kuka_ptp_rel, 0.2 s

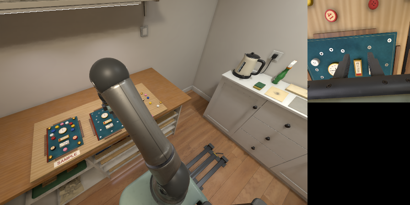R joints -15 35 -10 101 9 45 90, 562 65 76, 0 0 -100, -100 0 0, 37. Torso joints 486. Base. Camera 0 105 699, 58 -39 -72, -56 -83 0

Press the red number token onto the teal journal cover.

PTP_REL {A1 4.30, A2 2.49, A3 -0.16, A4 -4.69, A5 0.28, A6 2.23, A7 -4.37}
